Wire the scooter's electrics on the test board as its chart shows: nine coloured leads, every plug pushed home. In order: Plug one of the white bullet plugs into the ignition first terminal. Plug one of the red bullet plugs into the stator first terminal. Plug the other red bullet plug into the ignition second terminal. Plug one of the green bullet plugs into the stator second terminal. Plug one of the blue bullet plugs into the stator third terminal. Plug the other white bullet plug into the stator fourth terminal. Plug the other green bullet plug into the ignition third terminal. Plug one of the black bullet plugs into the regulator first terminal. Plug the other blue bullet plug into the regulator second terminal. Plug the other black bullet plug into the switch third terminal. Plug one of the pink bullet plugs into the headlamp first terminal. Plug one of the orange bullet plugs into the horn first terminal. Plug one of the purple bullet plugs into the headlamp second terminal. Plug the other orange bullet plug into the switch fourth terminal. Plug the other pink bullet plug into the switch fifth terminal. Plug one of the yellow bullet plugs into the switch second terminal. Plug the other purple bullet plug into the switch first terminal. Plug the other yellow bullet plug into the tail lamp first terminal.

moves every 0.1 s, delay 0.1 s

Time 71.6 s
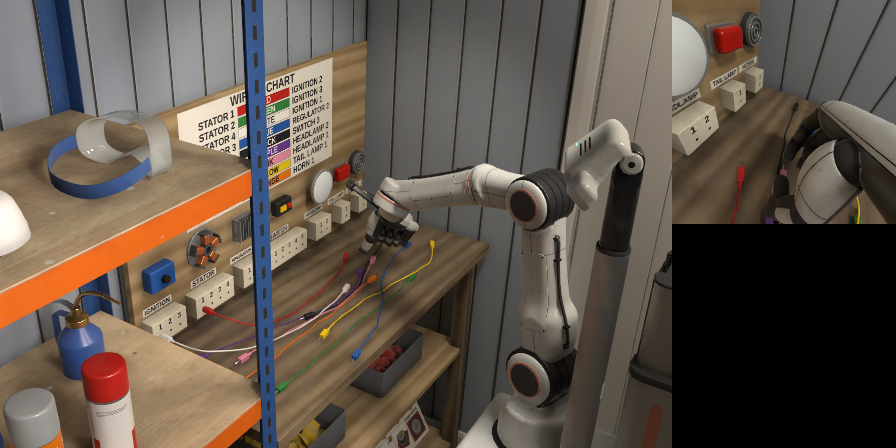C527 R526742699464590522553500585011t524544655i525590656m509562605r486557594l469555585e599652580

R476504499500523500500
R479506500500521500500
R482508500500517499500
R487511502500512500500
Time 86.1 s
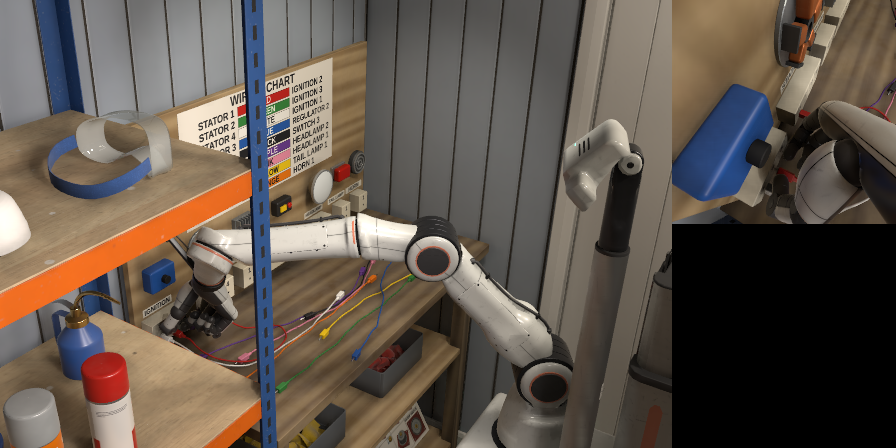C527 R419742597441580488540542581010t525545655i525591657m509562604r486558588l469556581e551673570

Ri500497500r500500503
Rr500500503l501500502
Rr500500503l501500502
Rr500499502
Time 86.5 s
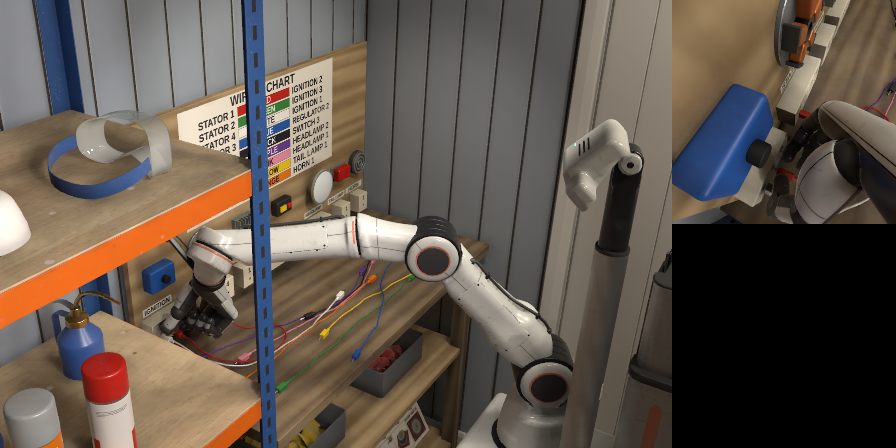C527 R419742597441580488540542581008t524545655i525588657m509562605r486558592l469556584e551673570

R500499499500502499500
R500499497499505498500
R502499495499506498500
R504499494499506498500
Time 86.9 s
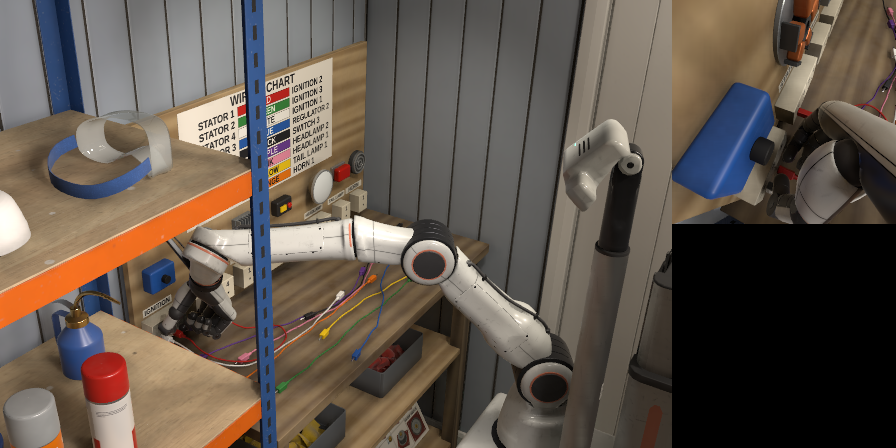C527 R419742596442581490545542579008t524545655i525588657m509562605r486557594l470556585e549675569

R505499494499506497500
R505500494499506497500
R504500496
hold
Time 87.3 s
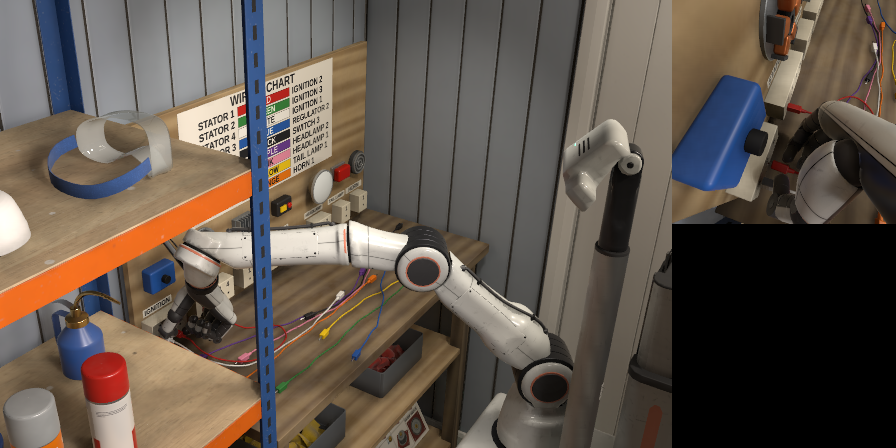C527 R421742594445583494553541574008t524545655i525588657m509562605r486557594l470556585e546677568

hold
R501499500t500502500i500497500
Rt500505500i501495500
Ri501495500
Rt500504500i501494500
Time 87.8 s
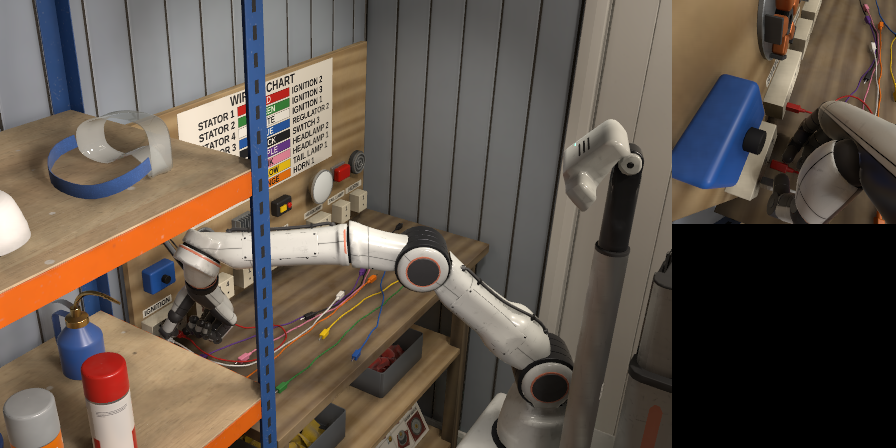C527 R421742594445583494553541574005t524547655i525586657m509562605r486557594l470556585e546677568

Rt500503500i500500499
hold
Rt500503500
Rt500503500
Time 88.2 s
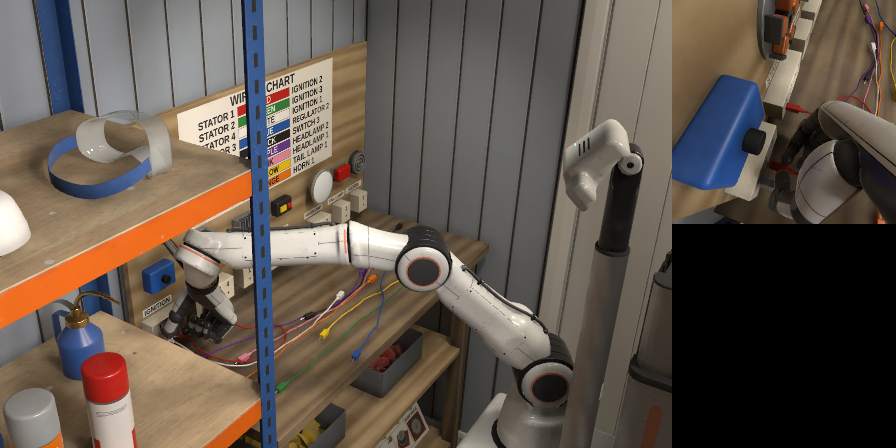C527 R421742594445583494553541574000t524552655i526584657m509562605r486557594l470556585e546677568

Rt500504500
Rt500499499
Rt501505496i501493497m500500498r500500498l500500498
Rt502511494i502487494m500499495r500500496l501500496
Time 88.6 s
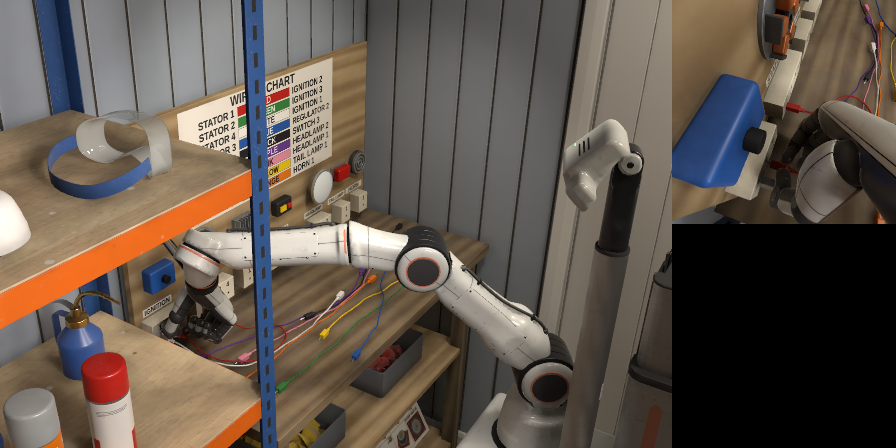C527 R421742594445583494553541574000t524554655i526585656m509562605r486557594l470556585e546677568

Rt502517491i503482491r500500496
Rt502514493i502486493m500500495r500500496l501501496
Rt502510496i502490495m500500495r500500496l501501496
Rt502508496i502491495r500500496
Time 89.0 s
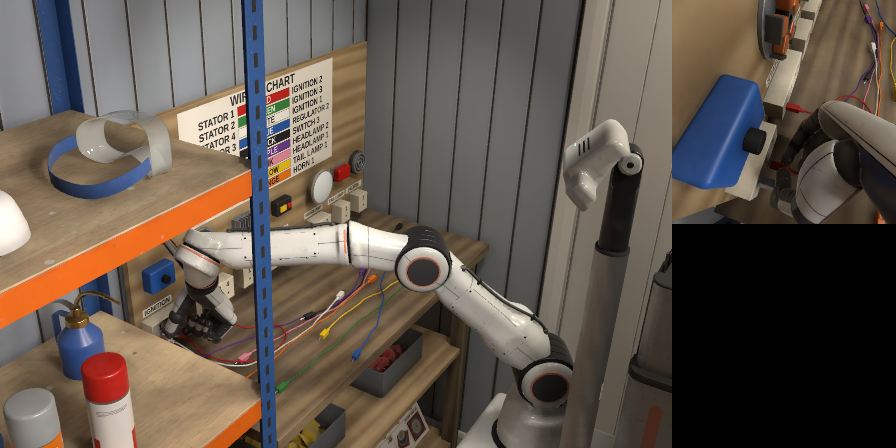C527 R421742594445583494553541574000t524554654i525584657m509561600r486557589l470556581e546678568

Rm500500496r500501496l500501497
Rt501508496m500500496r500501496l500501497
R499499501
R498499502m500500496r499501496l500501497
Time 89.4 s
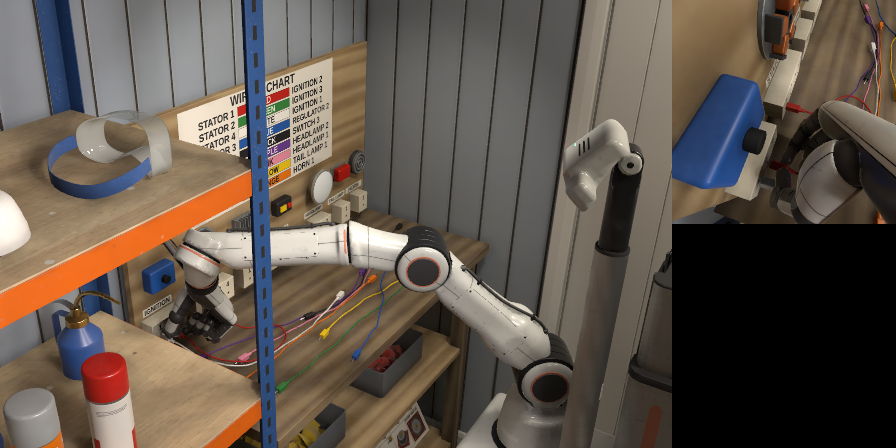C527 R421742594445583494553541574000t524554654i526584657m509561594r486558584l470558576e546677568

R496499504t502509496i502490495m500501497l500501497
R495499505t502511495i502488494r499502498
R494499506t504513494i503486493m500502498r500502499
R493499506t504515492i503484491r500502499l500501499
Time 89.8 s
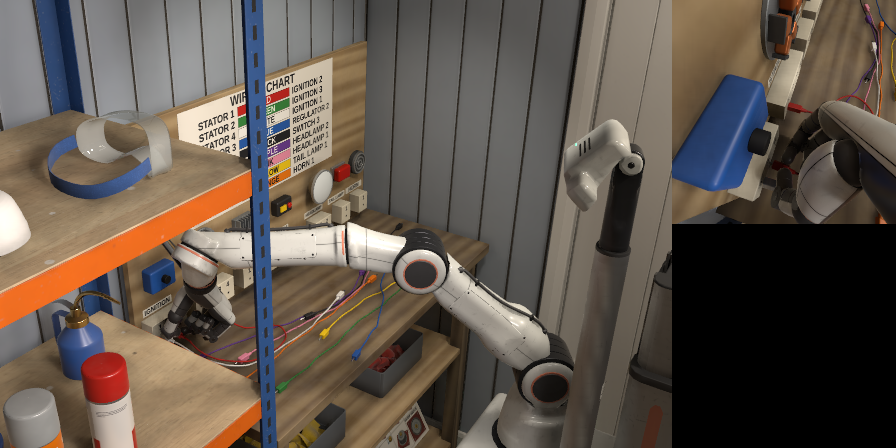C527 R420743594445583494553541574000t523555654i525584656m509562590r486559580l469559573e545679568

Rt505517491i504482490r500502499
Rt505519490i504480489
hold
hold
